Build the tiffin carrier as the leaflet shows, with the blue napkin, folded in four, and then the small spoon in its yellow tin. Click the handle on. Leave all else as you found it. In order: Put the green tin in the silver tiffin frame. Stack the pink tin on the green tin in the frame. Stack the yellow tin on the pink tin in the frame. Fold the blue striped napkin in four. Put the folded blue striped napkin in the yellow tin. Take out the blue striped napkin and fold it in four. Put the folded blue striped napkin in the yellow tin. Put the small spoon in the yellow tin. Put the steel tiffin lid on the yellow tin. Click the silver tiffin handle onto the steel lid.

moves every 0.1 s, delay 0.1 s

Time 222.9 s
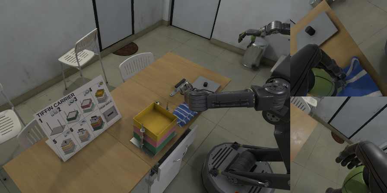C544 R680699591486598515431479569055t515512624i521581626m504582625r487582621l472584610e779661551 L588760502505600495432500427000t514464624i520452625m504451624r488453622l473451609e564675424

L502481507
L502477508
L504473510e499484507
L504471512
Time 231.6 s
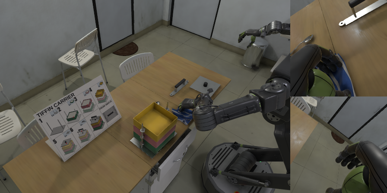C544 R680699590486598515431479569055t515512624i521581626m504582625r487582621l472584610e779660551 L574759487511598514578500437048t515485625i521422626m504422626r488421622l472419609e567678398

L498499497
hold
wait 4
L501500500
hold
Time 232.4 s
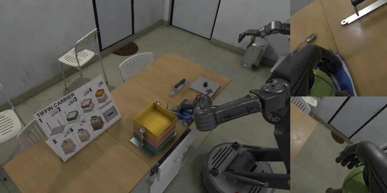C544 R680699590486598515431479569055t515512624i521581626m504582625r487582621l472584610e779661551 L573759486511598513578500438048t515485625i521422626m504422626r488421622l472419609e567677398

hold
hold
L503499505
L506499511
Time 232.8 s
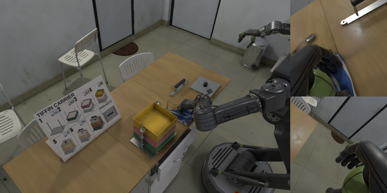C544 R680699590486598515431479569055t515512624i521581626m504582625r487582621l472584610e779661551 L574759487511598514578500438048t515485625i521422626m504422626r488421622l472419609e567677399

L507500514
L507499514
L507499514
L508499513m500499500
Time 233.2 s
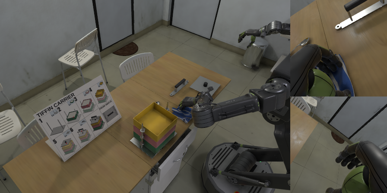C544 R680699590486598515431479569055t515512624i521581626m504582625r487582621l472584610e779661551 L577759493511598513578500438048t515485625i521422626m504422626r488421622l472419609e566680406

L507495511
L505490509t500494500i500506500m500505500r500505500l500505500
L503483505501501500500e498491504
L501478501500503500500i500506500m500505500r500505500l500505500
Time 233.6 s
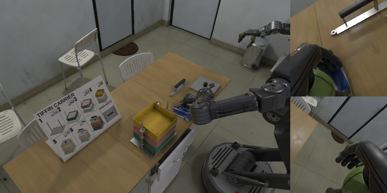C544 R680699591486598515431479569055t515512624i521581626m504582625r487582621l472584610e779661551 L579756497511598514578500437040t515481625i521426626m504425626r488425622l472423609e565679409

L500481499500508500500t500495500i500506500m500505500r500505500l500505500
L498487498500513500500t500495500i500506500m500505500r500505500l500505500
L498490497500516500500i500506500m500505500r500505500l500505500
L497490496500518500500t500495500i500507500m500506500r500505500l500505500
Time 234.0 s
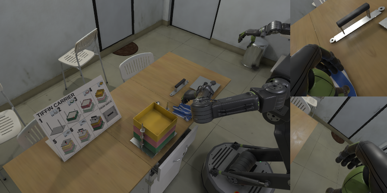C544 R680699590486598515431479569055t515512624i521581626m504582625r487582621l472584610e779661551 L579749497513599511566500425029t515476625i521433626m504431626r488430622l472429609e565673405

L498492497500519500500t500495500i500506500m500505500r500505500l500505500
L499494497501519500500t500495500i500507500m500506500r500505500l501505500
L501496498501518501500t500495500i500507500m500506500r500505500l501505500e499485497
L502498498500518501500t500495500i500507500m500506500r500505500l500505500e499487503
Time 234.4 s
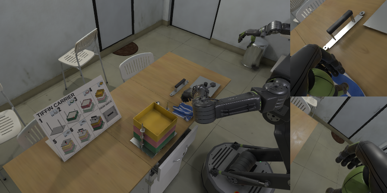C544 R680699590486598515431479569055t515512624i521581626m504582625r487582621l472584610e779661551 L579747496515599508543501410015t515470625i521441626m504438626r488436622l473435609e565668402

L503499499500519501500t500494500i500507500m500506500r500505500l500505500
L503500498500519501500t500494499i500506499m500506499r500505500l500505500
L502500498500518502500t500494500m500506500r500505500l500505500e498491504
Re499501500 L502499498500518502500t500495500m500505500r500505500l500505500e499493505
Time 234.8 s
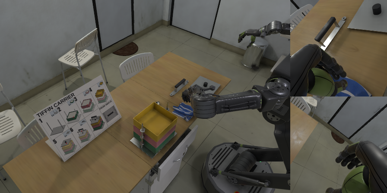C544 R680699590486598515431480569055t515512624i521581626m504582625r487582621l472584610e779660551 L579747495514599503517501401001t515463624i521449625m504446625r488443622l472441609e564663404

L503500498500519502500t500496500m500504500r500505500l500505500e499494506
Re501502501 L502500499501519502500t500496499m500501499r500505500l500504500e498498505
L502500499501519502500t500492498i499504499m500502499
L503500498500519502500t501486495i499508497m500504498
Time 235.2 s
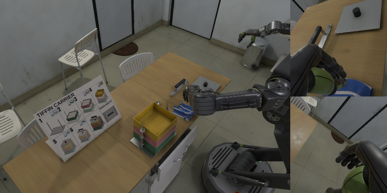C544 R680699590486598515431480569055t515512624i521581626m504582625r487582621l472584610e779661551 L580748495512599500489502401000t515459624i521449626m504449625r488448622l472447609e564662406

L503498498500519502500t502482493i499511496m500505498
L504500498500519501500t501491496i499507497m500502499
L503500498500519501500t501498499i499503499m500500501
L503500498500519502500t500499499i499502499
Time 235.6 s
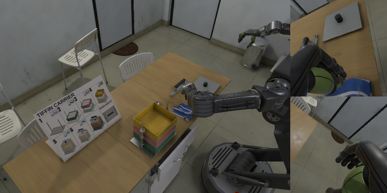C544 R680699590486598515431479569055t515512624i521581626m504582625r487582621l472584610e779661551 L581748494509600497462501407000t515458624i521449626m504451625r488449622l472447609e564666407

L503499498501518502500
L503499498501517501500
L502499499500514501500
L502499499500510501500t501497499
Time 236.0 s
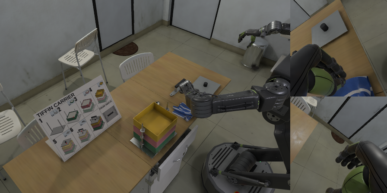C544 R680699590486598515431479569055t515512624i521581626m504582625r487582621l472584610e779661551 L582748494506600496441500420000t514459624i521449625m504451625r488449622l472447609e564669410

hold
hold
hold
L497507496
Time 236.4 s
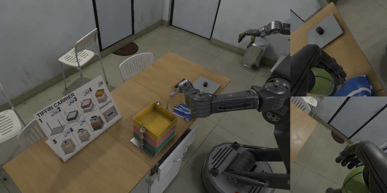C544 R680699590486598515431479569055t515512624i521581626m504582625r487582621l472584610e778661551 L582748494505600495437500422000t515459624i521449625m504451625r488449622l472447609e564669411

L495515494499500501500
L495519494
L496518495499500501500e500505505
L497515496
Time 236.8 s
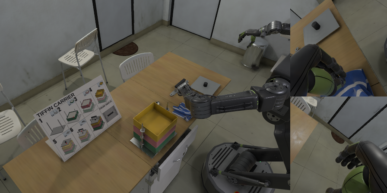C544 R680699590486598515431479569055t515512624i521581626m504582625r487582621l472584610e779661551 L580755492504600494438498422000t515459624i521449625m504451625r488449622l472447609e564672412

L499512498
L500508498
Lt501494498i500505498m500501499r500504500l500504500
Lt502487496i499509497m500502498
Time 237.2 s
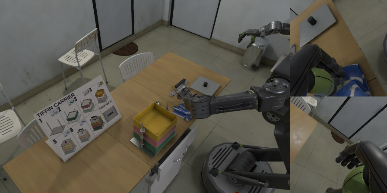C544 R680699591486598515431479569055t515512624i521581626m504582625r487582621l472584610e779661551 L580759491504600494438498422000t515459624i521449625m504451625r488450622l472447609e564674412

Lt502482494i499511496m500504498
Lt502483494
hold
L500500499t503485493i498512495m501504498
L500501499
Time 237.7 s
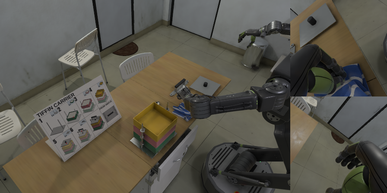C544 R680699591486598515431479569055t515512624i521581626m504582625r487582621l472584610e779661551 L580759491504600494438498422000t514456623i522449626m503451625r488453622l472451609e564674412

L501501499
L501501499
hold
L499501498t502489496i500509497m500502499r500498500l500498500
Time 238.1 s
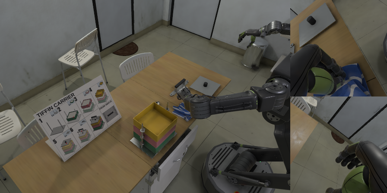C544 R680699590486598515431479569055t515512624i521581626m504582625r487582621l472584610e779661551 L580760491504600494438498422000t514456623i520449626m504451625r488453622l472451609e564674412

L498500496t502500499i500499499m500495500r499492500l500493500
L497500495t501509501i500491501m500490501r500488500l501491500
L496500494t501505501i500493501m500495501r500494500l500494500
L496500494t501510501i500488500m500488501r500491500l500491500
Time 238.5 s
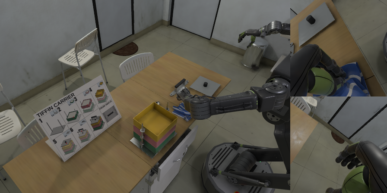C544 R680699590486598515431479569055t515512624i521581626m504582625r487582621l472584610e779661551 L579760490504600494438498422000t514461623i520447626m504446625r487444622l473444609e564675411

L497500495t500503501i501493499m500494501r500498500l500497500
L498501496t500509500i501486498m500487499r500491500l500490500
L498501497t500502500i500494498m500494500r500498500l500497500
L498500497t500508500i500489498m500487500r500492500l500491500
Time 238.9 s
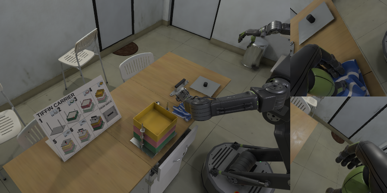C544 R680699590486598515431479569055t515512624i521581626m504582625r487582621l472584610e779661551 L578760488504600494438498422017t515468624i521436625m504436624r487438622l472436609e564675410

L499500497t500507500r500495500l500496500
L499500497t500512500i500494500m500487500r500492500l500493500
L499500497t500511500i500498502m500489501r500494500l500494500
L498500497t500511500i500498502m500489501r500494500l500494500
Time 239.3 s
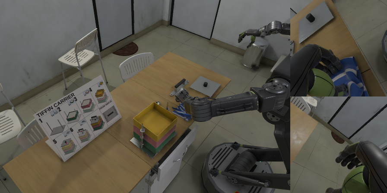C544 R680699590486598515431479569055t515512624i521581626m504582625r487582621l472584610e778661551 L577760488504600494438498422035t515476624i521427624m504426624r487430622l472429609e564675409

L498500497t500511500i500497501m500490501r500494500l500494500
L498501496i500497500
Lt500503500i500495500m500493501r500495500l500495500
L499501497t500498500i499495500
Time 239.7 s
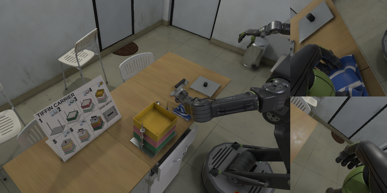C544 R680699590486598515431479569055t515512624i521581626m504582625r487582621l472584610e779661551 L576760487504600494438498422053t515488624i521423626m504418624r487423622l472422609e565675408

L498501496t501500500i499493499m500494501r500495500l500495500
L498501496t500501500
L498501496t500504500i500494500m500494501r500495500l500495500
Li500498500
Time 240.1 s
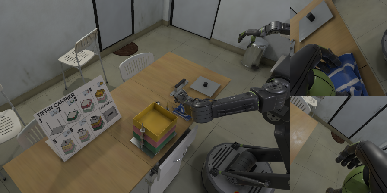C544 R680699590486598515431479569055t515512624i521581626m504582625r487582621l472584610e779661551 L575760486504600495438498422058t515488624i520416625m504413625r487418622l472416609e565675407

L499501497t500505500i501498501m500495501r500495500l500496500
L498501496t500505500l501498500
L498501496t500506500i500498500m500495501r500496500l500497499
L498501496t500507500i500497500m499495501r500496500l500497499
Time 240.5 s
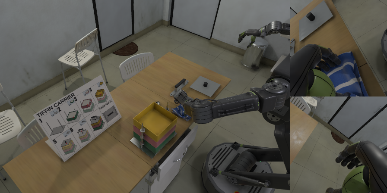C544 R680699590486598515431479569055t515512624i521581626m504582625r487582621l472584610e779661551 L575760485504600495438498422065t515491624i521413626m504409625r487413622l472412609e565675406

L498501496t500508500i500496500l500496499
L498501496i500496500m499495500r500496500l500496499
L498500497t500504500i500495500m500495500r500495500l500496498
L498500497t500503500i500496500m500496500
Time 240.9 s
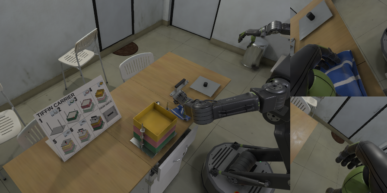C544 R680699590486598515431479569055t515512624i521581626m504582625r487582621l472584610e779661551 L574760483504600495438498422077t515499624i521409626m504404625r487409622l472407608e565675405

L498500497t500504500i500495500m500495500r500495500l500496498
L498501497t500503500i500496500r500496500l500496499
L498500497
L499500497t500501500
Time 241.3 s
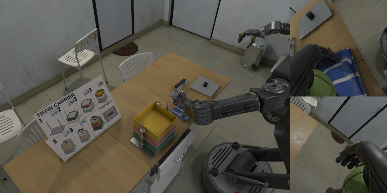C544 R680699590486598515431479569055t515512624i521581626m504582625r487582621l472584610e778661551 L573760483504600494438498422087t515503624i521403626m504399625r487403622l472402606e565675405

Lm499500500
Lm499502500
Lm499503500
Lm500504501
Lm500504501
Lm500505501
L500496499
L500491499t500496500i500503500m500505500r500503500l500504502
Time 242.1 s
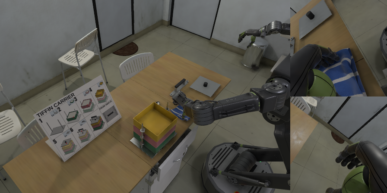C544 R680699590486598515431479569055t515512624i521581626m504582625r487582621l472584610e779661551 L573760482504600494438498422087t515504624i521402626m504401625r487402622l472403606e565675404

L499489501t500487500i500511500m500512500r500511500l500507503
L498492503501501500500i500511500m500512500r500511500l500505502
L497495503501501499500t500495500i500509500m500505500r500504500l500505501
L497497503t500497500m500504500r500504500l500504500
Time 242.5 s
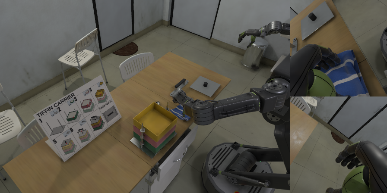C544 R680699590486598515431479569055t515512624i521581626m504582625r487582621l472584610e778661551 L572757483504600495437499422064t515492624i521413626m504414626r487412622l472410609e565674404

L497498504t500495500i500501500
L498500505t500498500i500501500r500502500l499497499
L498501504t500495500i500503500r500501500l499497499
L499502504t500501500i500501500
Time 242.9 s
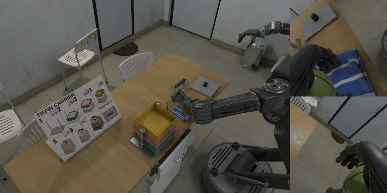C544 R680699590486598515431479569055t515512624i521581626m504582625r487582621l472584610e778661551 L571756485505600495437499422059t515489624i521415626m504416626r487414622l473416611e565674406

L499505503l499497499
L500508501
L500506499
Lt500501500
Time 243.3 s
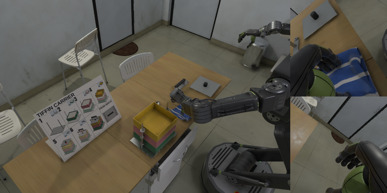C544 R680699590486598515431479569055t515512624i521581626m504582625r487582621l472584610e779661551 L570759486505600495437499422059t515490624i521416626m504416626r487415622l473416611e565676408

hold
hold
L501500499
L501501499
L500502499
